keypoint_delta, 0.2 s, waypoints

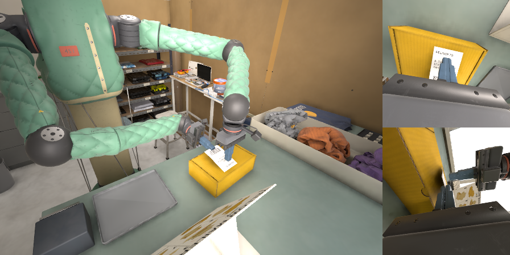R 85 454 590, 62 17 -76, 11 -99 -13, 0. L 142 446 523, 0 100 0, -77 0 -64, 0. Base. Camera 560, 0 51 86, 100 0 0

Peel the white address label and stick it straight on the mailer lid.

R499506501 L499517501499500501499500501 B500500500
